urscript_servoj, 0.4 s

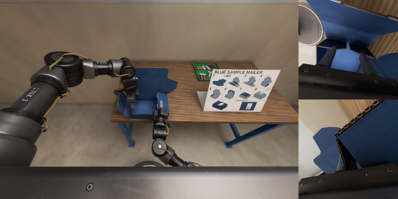R joints 2 -1 -51 90 57 -4 -68, 533 -76 104, 99 -9 -3, 1 39 -92, 2. L joints 83 11 -108 78 -70 -4 67, 549 109 87, 1 1 -100, 100 -1 1, 64. Torso joints 844. Base. Head 0 54. Camera 121 0 711, 59 0 -81, 0 -100 0
servoj([0.0408, -0.0135, -0.8983, 1.5644, 0.9944, -0.0707, -1.1845]) # right
rq_move(250) # right
servoj([1.4437, 0.1838, -1.8769, 1.3529, -1.2259, -0.0667, 1.1743]) # left
rq_move(106) # left
set_torso([0.844])
set_base([0.000, 0.000, 0.0000])
set_head([-0.0012, 0.9442])

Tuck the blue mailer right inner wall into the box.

servoj([0.0436, -0.0016, -0.8999, 1.5835, 0.9876, -0.0767, -1.1885]) # right
rq_move(208) # right
servoj([1.4348, 0.1798, -1.8796, 1.3276, -1.2166, -0.0468, 1.1475]) # left
rq_move(104) # left
set_base([0.000, 0.000, -0.0004])
set_head([-0.0037, 0.9437])
